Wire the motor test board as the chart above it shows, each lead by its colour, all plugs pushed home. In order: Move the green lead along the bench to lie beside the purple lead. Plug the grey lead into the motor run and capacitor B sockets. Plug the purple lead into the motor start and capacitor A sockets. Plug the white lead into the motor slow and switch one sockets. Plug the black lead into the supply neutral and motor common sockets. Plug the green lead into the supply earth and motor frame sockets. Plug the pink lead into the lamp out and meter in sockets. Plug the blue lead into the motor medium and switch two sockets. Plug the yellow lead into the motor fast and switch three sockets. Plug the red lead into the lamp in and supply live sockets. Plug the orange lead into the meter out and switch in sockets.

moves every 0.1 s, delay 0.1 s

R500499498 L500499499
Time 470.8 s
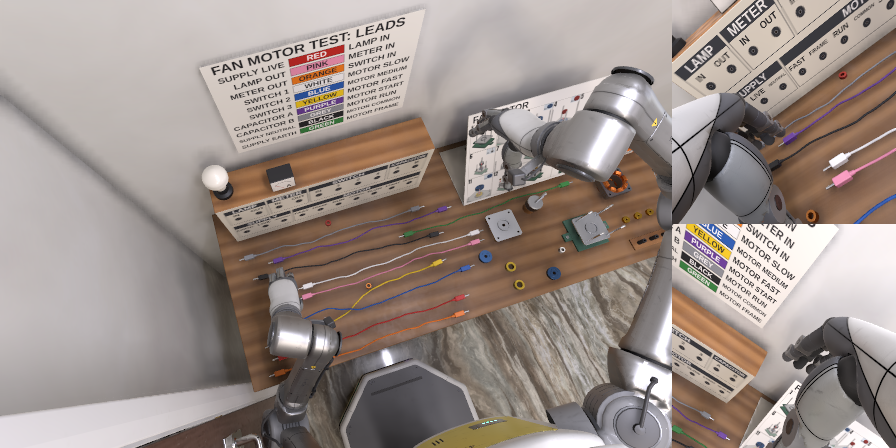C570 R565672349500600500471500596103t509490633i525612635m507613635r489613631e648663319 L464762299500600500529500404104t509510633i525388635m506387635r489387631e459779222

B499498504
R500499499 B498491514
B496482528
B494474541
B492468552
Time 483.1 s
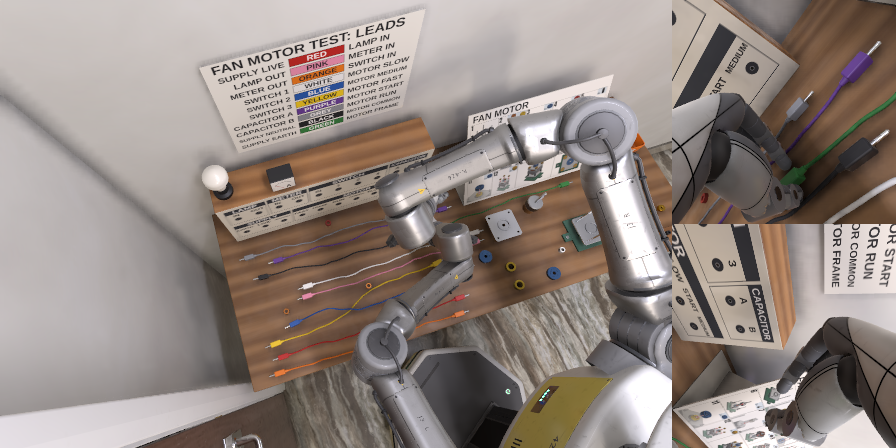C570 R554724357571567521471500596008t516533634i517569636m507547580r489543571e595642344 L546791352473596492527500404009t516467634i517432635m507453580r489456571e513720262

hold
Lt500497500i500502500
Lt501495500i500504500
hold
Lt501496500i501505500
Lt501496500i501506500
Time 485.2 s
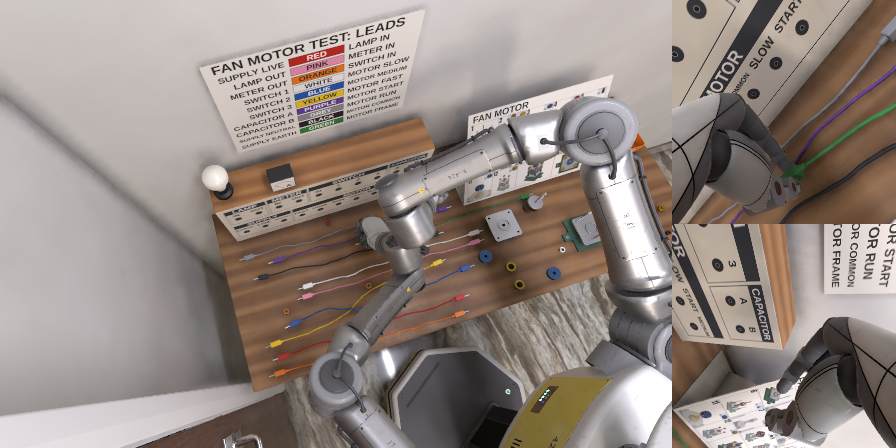C570 R554724357571567521471500596008t516533634i517569636m507547580r489543571e595642344 L511786343473596492528500404000t517461634i517437636m507452569r489455561e491714248

L454500486t501487496e481497478
L456502486t501485495i502515494e484499480
L459506487t501485495e487501481
L462509489t502482494i503518493e491503485
L466509490t501485495i502514495
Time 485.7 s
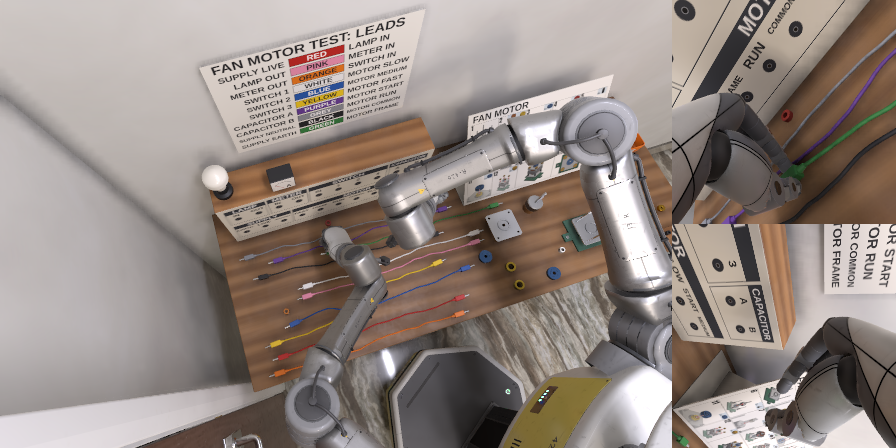C570 R554724357571567521471500596008t516533634i517569636m507547580r489543571e595642344 L488787337473596492528500404000t517461634i517437635m507451568r489454560e481712236

L469507490t502482494i503517494
L471504489501499500500t502479492i504520492
L473501489t501487496i502513496
L474501489t501484495i502516494
L476502489t502481493i502519492
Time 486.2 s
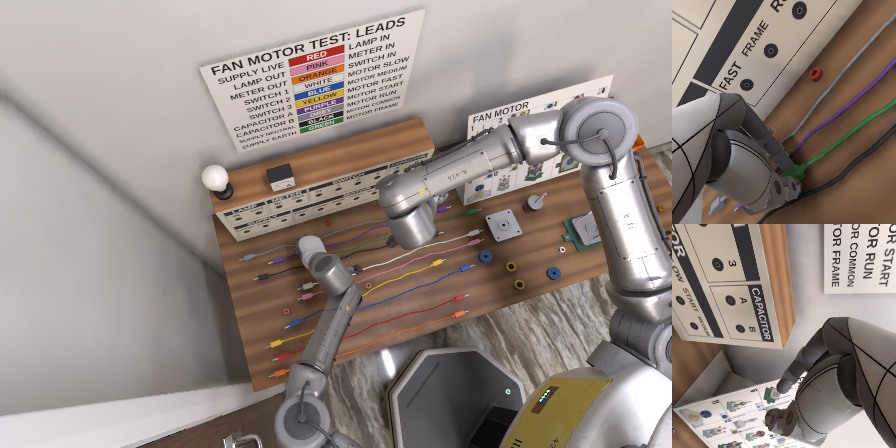C570 R554724357571567521471500596008t516533634i517569636m507547580r489543571e595642344 L470790332473596492529500404000t517461634i518437636m507451567r489454560e476714229

L477501489t503478491i504522491e495497493
L478501489t503475490i505525489e496497495
L479501489t503472488i504528487e497500495
L480502490t503471487i503529486e498501496
L482501492500499500500t503471487e498499498
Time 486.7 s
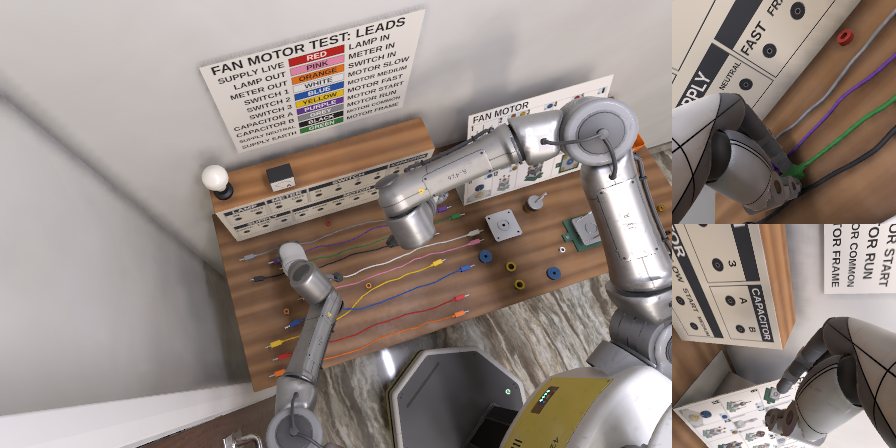C570 R554724357571567521471500596008t516533634i517569636m507547580r489543571e595642344 L458790328473596492529500404000t517460634i517437635m507451567r489454560e473712224

L484501493t503472487
L488501494t503472487
L492501495t503472487
L496501497t503472488
Lt503472488
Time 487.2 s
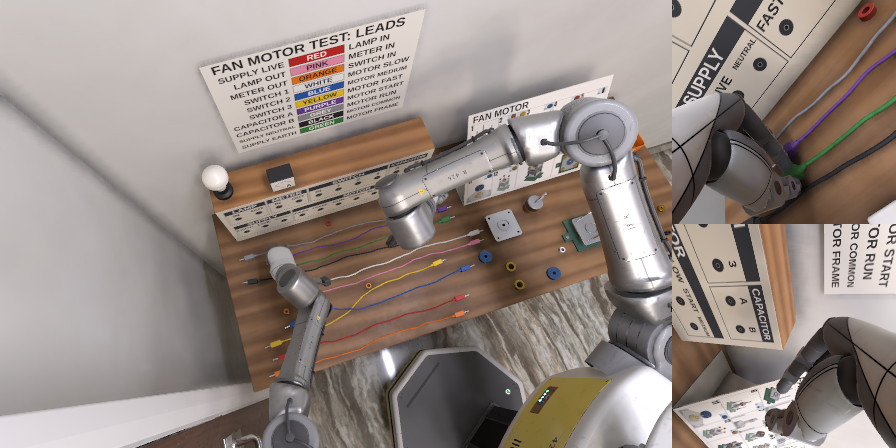C570 R554724357571567521471500596008t516533634i517569636m507547580r489543571e595642344 L451790325473596492529500404000t517460634i518437635m507451567r489454560e471711221

Lt503472487
Lt503471487
Lt503471487
L500499499t503471487
Lt503471487
Lt503472487
Lt503472487
Lt503472488
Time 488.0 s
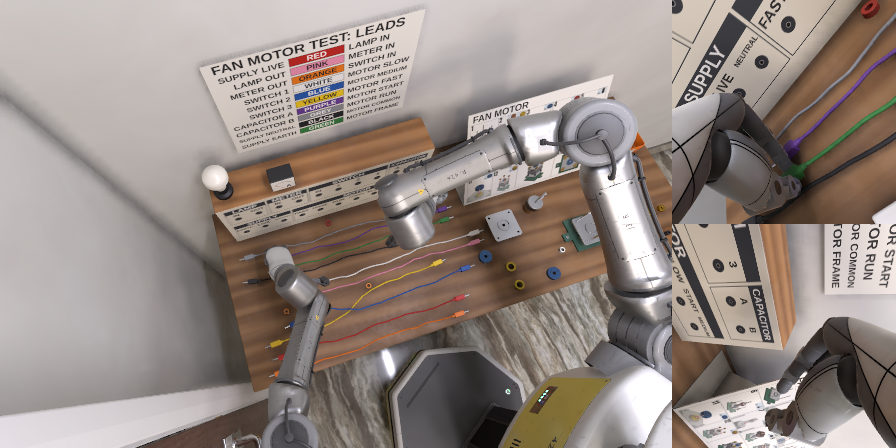C570 R554724357571567521471500596008t516533634i517569636m507547580r489543571e595642343 L450790325473596492530500404000t517460634i518437636m507451567r489454560e471711221

R501503498 L502500499t503477490i504525489m500500502r500500502
R502508497e493502497 L502501499t500491496i501511495m500500504r500501506
R502516495e488501494 Lt499504500i499498499m500500507r500502508
R502523493e485507496 Lt499507501i499494500m500501507r500501506
R502531495 L502498498t498508501i499494500r500501505
R502537498 L504494497t498508501m500500502r500501504
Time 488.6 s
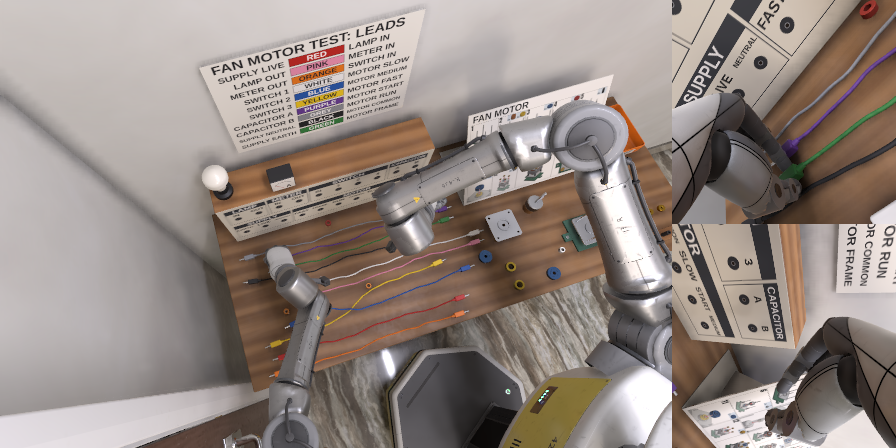C570 R554731355571567521471500596008t516533634i517569636m507547580r489543571e591643342 L450791325473596492530500404003t517462633i517434635m507452574r489455568e471711221

R501539503 L503489497499500502500i500499500m500500502
R499539508 L501485497499501504500t500501500m499500502
R497538514500499501500 L496484500498502507500t500499500m499500502
R495537519e491533508 L489486504497503510500t500498500m500500502
R494536521e492534508 L483490508497505514500m500500502
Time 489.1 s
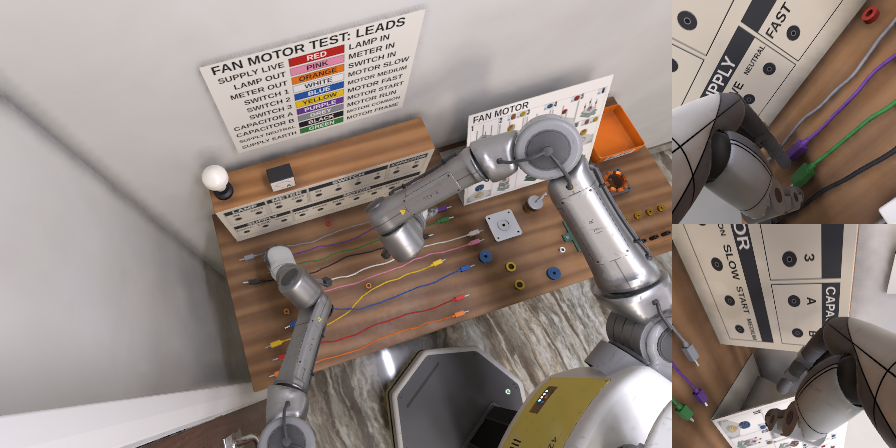C570 R554752359571567521471500596008t516533634i517569636m507547580r489543571e584657345 L450785325467594491528501404011t515469634i517431635m507453578r489456571e470707220

R494536521 L479494511496505516500
R495536518 L477498512496505517500
R497535514 L476500512496505517500
R498531509 L477502510496505516500
R499527504 L479503509497505515500e513513519
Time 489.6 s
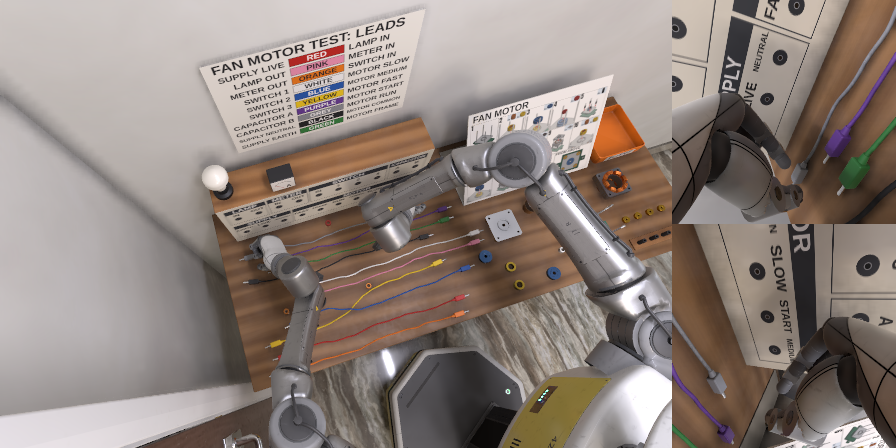C570 R551771369572567521471501596008t516533634i517569636m507547580r489543571e580674348 L438782330444582489520501402010t516467634i517431635m507453580r489456571e475709229

R500520501 L484503506498504512500
R501512500 L491501504498503508500
R501505499 L496500501499502505500
L499499499
hold
